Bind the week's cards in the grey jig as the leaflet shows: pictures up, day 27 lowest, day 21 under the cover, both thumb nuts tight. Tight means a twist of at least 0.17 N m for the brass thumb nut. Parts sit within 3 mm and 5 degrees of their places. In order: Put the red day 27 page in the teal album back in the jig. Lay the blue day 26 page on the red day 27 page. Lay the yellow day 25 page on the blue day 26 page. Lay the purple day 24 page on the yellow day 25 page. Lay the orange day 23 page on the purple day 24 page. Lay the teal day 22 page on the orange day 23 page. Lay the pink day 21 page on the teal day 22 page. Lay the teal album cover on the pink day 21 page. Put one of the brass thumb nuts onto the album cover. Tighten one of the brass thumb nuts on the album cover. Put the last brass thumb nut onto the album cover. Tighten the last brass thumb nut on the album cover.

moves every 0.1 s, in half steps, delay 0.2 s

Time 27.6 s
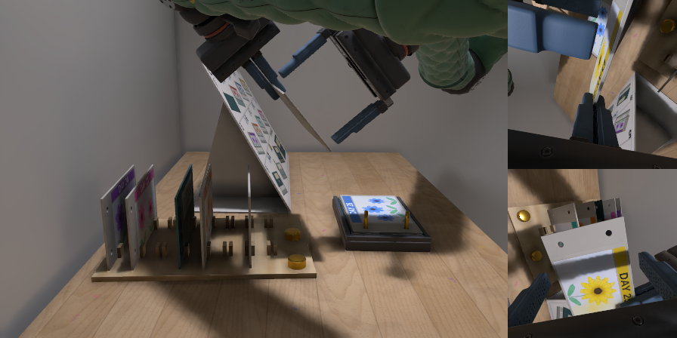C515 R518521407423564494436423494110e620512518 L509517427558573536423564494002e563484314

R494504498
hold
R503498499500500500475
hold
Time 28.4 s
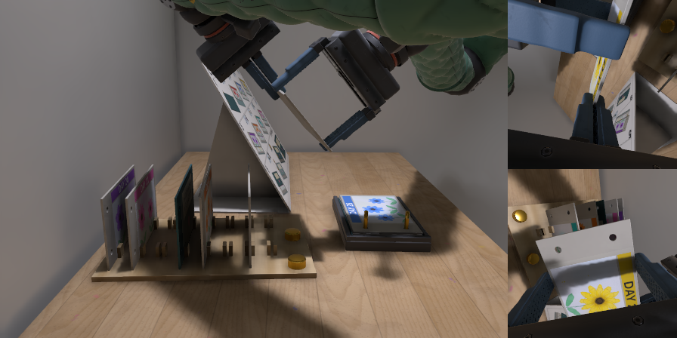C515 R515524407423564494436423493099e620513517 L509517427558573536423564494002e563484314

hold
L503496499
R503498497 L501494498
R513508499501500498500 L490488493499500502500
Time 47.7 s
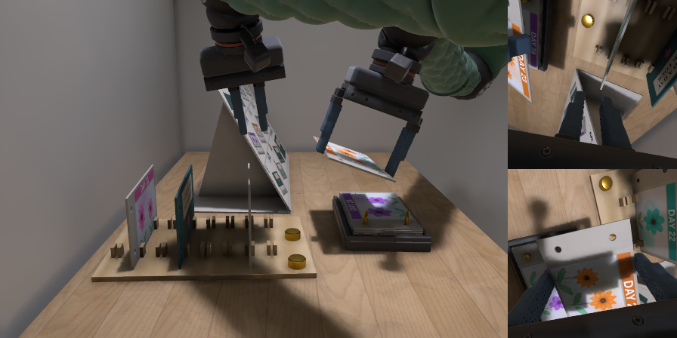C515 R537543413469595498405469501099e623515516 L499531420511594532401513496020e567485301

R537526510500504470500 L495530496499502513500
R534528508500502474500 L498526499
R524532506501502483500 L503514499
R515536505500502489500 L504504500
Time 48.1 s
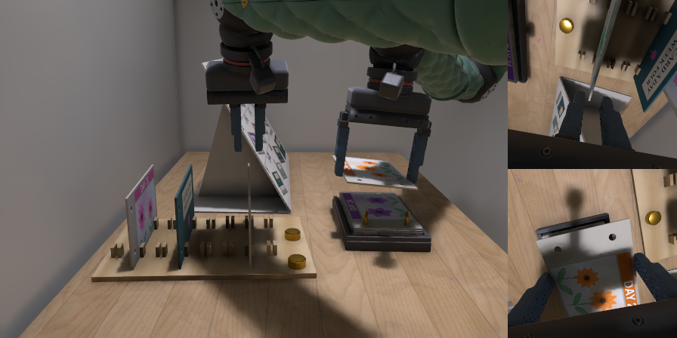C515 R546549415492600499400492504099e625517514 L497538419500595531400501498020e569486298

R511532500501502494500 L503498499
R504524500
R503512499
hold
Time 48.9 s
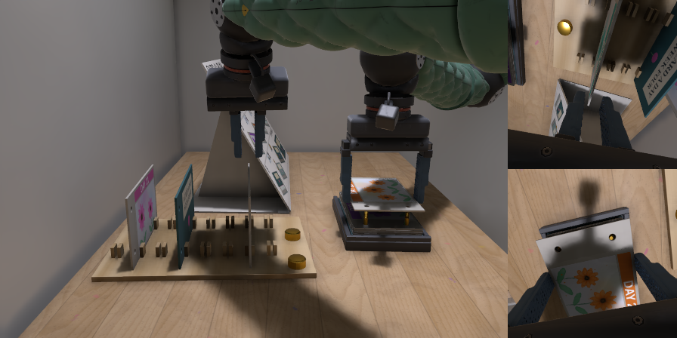C515 R548558416500600500400500506099e628519512 L497540419500595531400501498020e570487298

R502506501 L503534499
R503512499e493498497 L502530501
R503516499e493498497 L503524499
R502518501 L501514498
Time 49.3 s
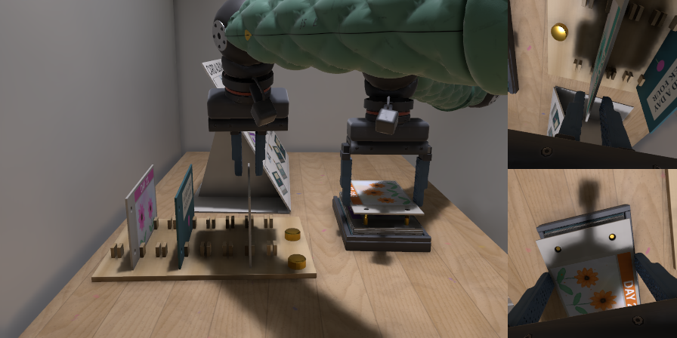C515 R549560416500600500400500506099e629520513 L497547419499595531400500498020e571489299

R502516501
R501508498
R503502499
L503498499
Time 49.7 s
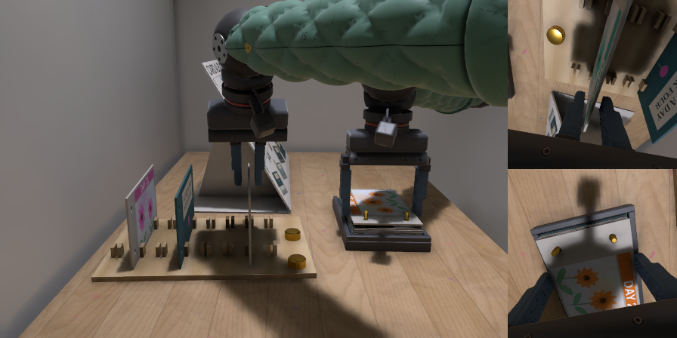C515 R548564417500600500400500506099e629520513 L497550419499595531400500498020e572490299

R503498499500500500511 L503498499500500500480
hold
hold
hold
hold
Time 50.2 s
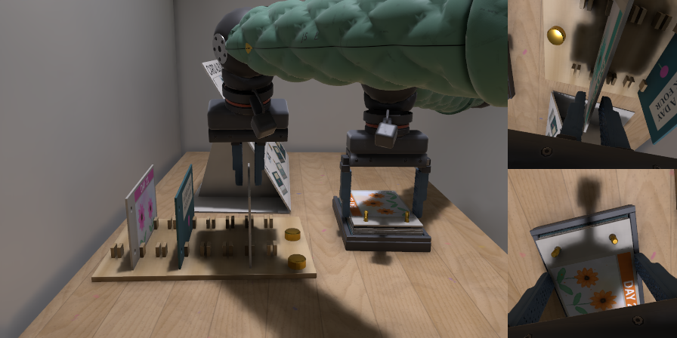C515 R549564416500600500400500506099e629520513 L497550419499595531400500498007e572490299

hold
R502496501 L503494499
R502482501 L503482499
R500464500 L502466501
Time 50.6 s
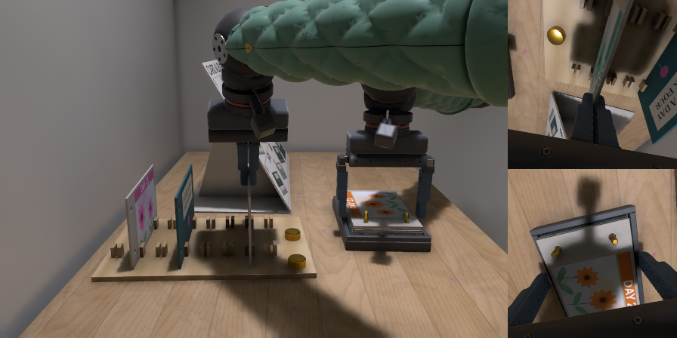C515 R549564416500600500400500506110e629520513 L497550419499595531400500498002e572490299

R494444498499500506500 L502452501
R489430495499498513500e474486504 L502438501
R480432491499496522500e473482508 L502420505
R472438490501496529500e477484508 L502408510
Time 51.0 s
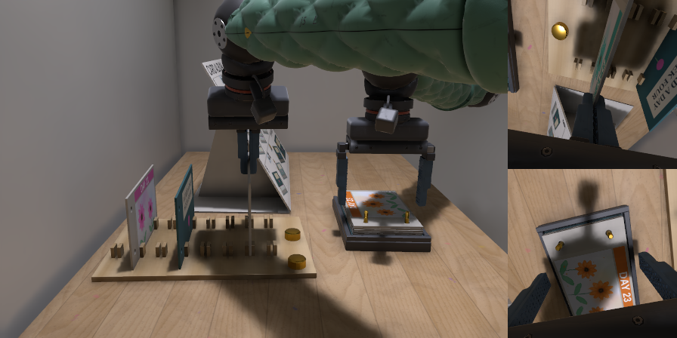C515 R548557416498600500400498506110e628519513 L497544419499595531400500498002e571488298

R467444490501496533500e479486508 L507402514500500491500
R467448490500494535500 L512410514501498483500
R468450488500494535500 L518444514502498475500
R466450488500494535500 L521476511503498468500
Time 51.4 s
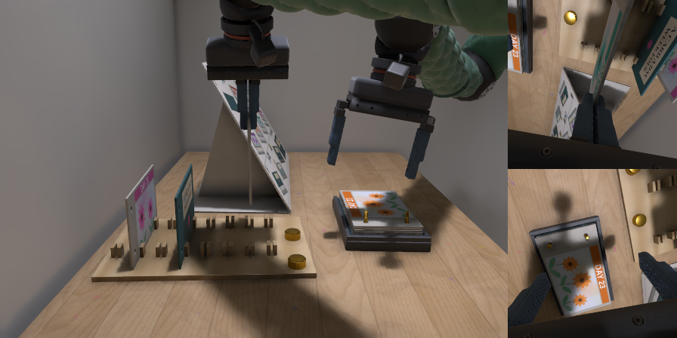C515 R542544414479598499402479503110e624516516 L497526421501595531400502498002e566482298

R467448486500494535500 L524492510502498464500
R469450486500494535500e485486509 L524494510502498466500
R469448486500494535500e484486511 L525494508502496466500
R470448489500496535500e488490508 L525494508502496466500
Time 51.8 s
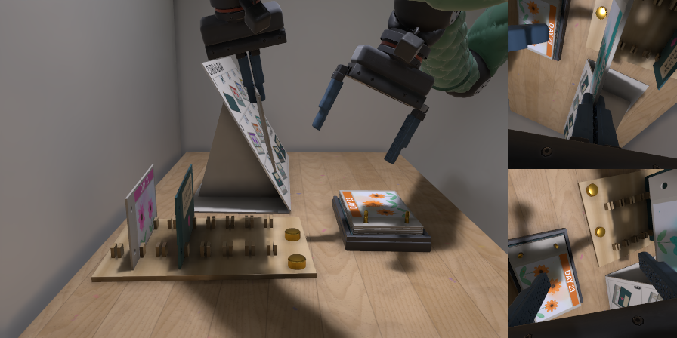C515 R534533412454589498411454499110e622514518 L501519423521592533403524496002e564481303

R472452488499496532500e489492504 L522494510503498468500
R474456489499494528500 L518494508502498470500
R470468489500496524500 L517494507500498474500
R467482490500496520500 L515494506501498478500
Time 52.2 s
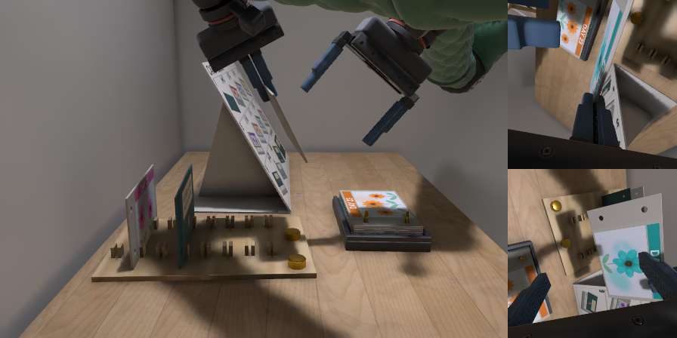C515 R527523409434575496426433496110e620512520 L506518426543583535412547495002e563483309

R469498491499498513500 L512494503501498483500
R476508496499500506500e489496495 L510496502501498487500
R488506497 L506496501
hold
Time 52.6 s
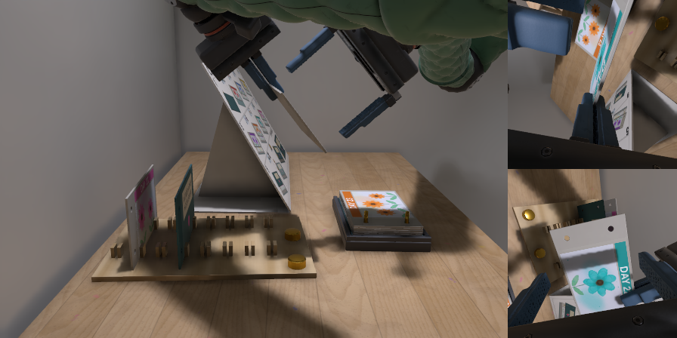C515 R520519408424565494436424494110e619512519 L508518427556574537422562493002e564485314

hold
hold
R503498499
hold
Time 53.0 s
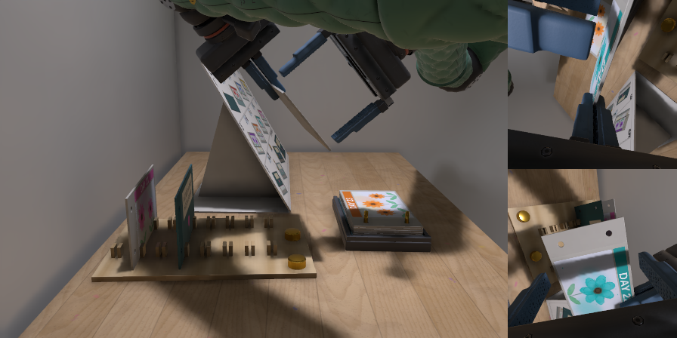C515 R518520407423564494437423494110e619511519 L509517427557573537423564493002e564485314

R498502499
R491510496
R486514496
R486512496
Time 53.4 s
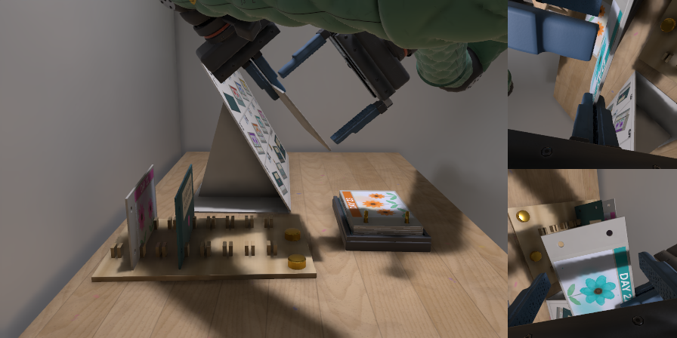C515 R518521407423564494436423494110e619511519 L509517427557573537423564493002e564485314

R490506498
hold
R503498499
R503498497500500500475
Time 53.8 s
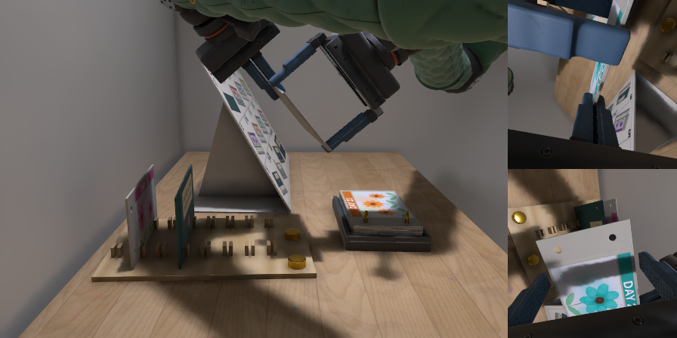C515 R515524407423564494436423494110e618512518 L509517427557573537423564493002e564485314

R503498499
hold
hold
L503496497500500500518
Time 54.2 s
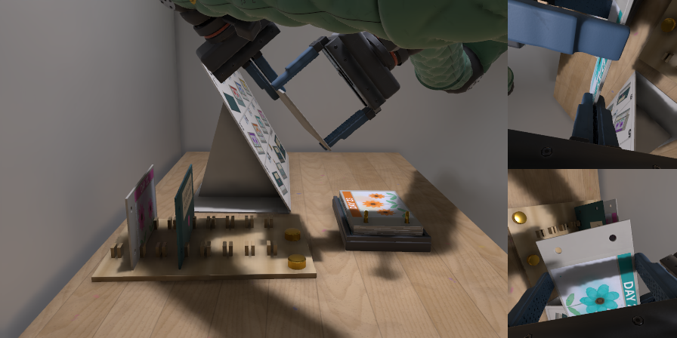C515 R515524407423564494436423494099e618512518 L509517427557573537423564493002e564485314

hold
hold
L503498499
R505500498 L501496498
R513510499e497498501 L492488494
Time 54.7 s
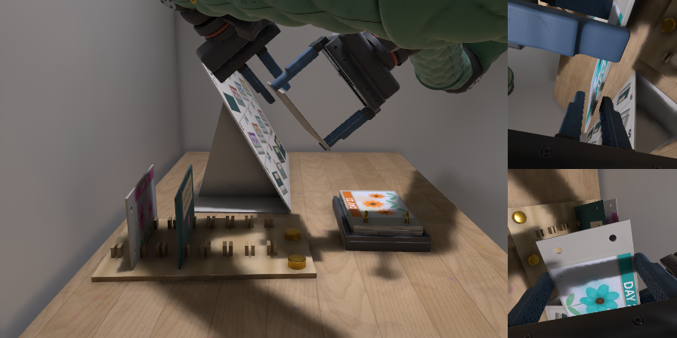C515 R515524407423564494436423494099e619512518 L509517427557573537423564493020e564485314

R523520501502500496500 L479484489500500504500
R531526505501502487500 L461492485501502513500
R536528507501502478500 L444506484502502520500
R540530509501504472500 L428520484501502529500e477470512
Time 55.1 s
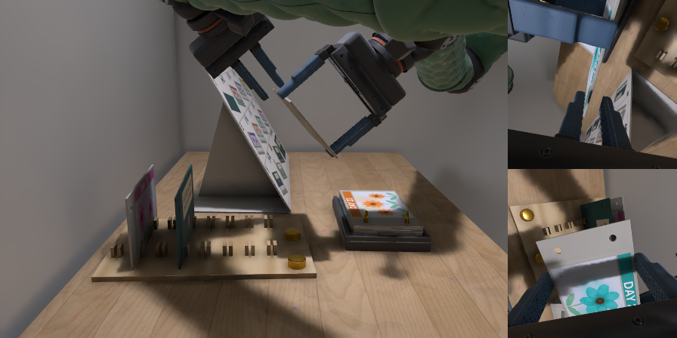C515 R518527408425566494435425494099e620512519 L505516426556574537422562494020e563484314

R539530510500506470500 L423530486501502533500e479472513
R542530509499506467500 L419532487502500536500
R544530510500504465500e492500492 L417534486501500538500
R544528510500504465500e491500492 L418534484501502538500
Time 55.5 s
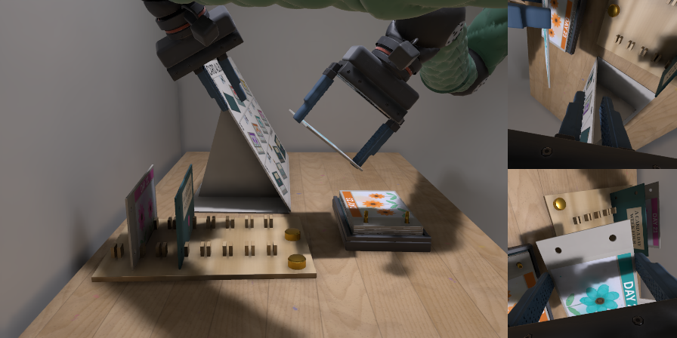C515 R526534410440580496420440497099e622513518 L489521423540584537410544496020e559479314

R541526511502506466500e495504487 L419530485502502536500
R544526510502506466500e496506483 L423528486500500535500
R544526510502506466500e497506486 L429526489501500533500
R542526509499504467500 L443528491501502527500
